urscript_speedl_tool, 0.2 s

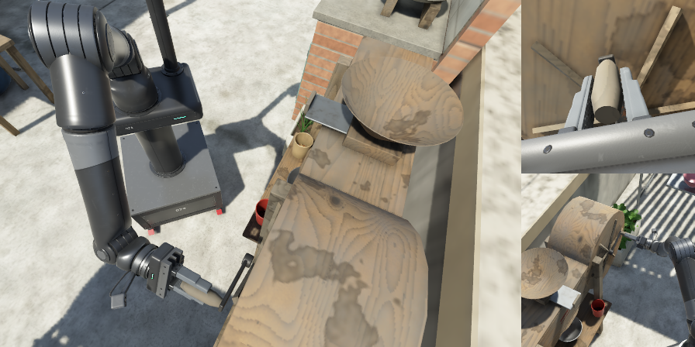R -75 595 50, 90 0 -44, -23 85 -47, 30. Camera 1540, 7 87 49, 100 -8 0

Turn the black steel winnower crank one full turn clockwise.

speedl(in_tool([-0.031, 0.186, 0.001, -0.01, 0.06, 1.35]), a=5)
rq_move(198)
